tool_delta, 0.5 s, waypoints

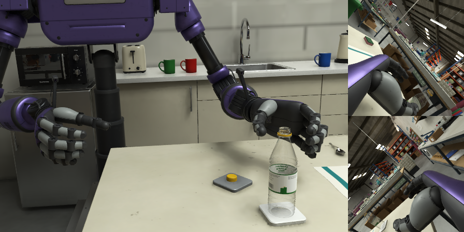R -257 283 974, 94 11 -33, -33 0 -94, 101, tips 26 18 218, 37 145 220, 7 145 219, -22 146 213, -49 149 191. L 294 278 891, -30 12 -95, -95 0 30, 100, tips 26 -19 218, 37 -145 220, 7 -145 219, -22 -146 213, -48 -154 191. Camera 454, -1 24 97, 100 4 0

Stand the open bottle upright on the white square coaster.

R500500500500500500501t500499500i500500500m500500500r500500500l501500500 L501500499500501500501t500500500i500500500m500500500r500501500l500504500
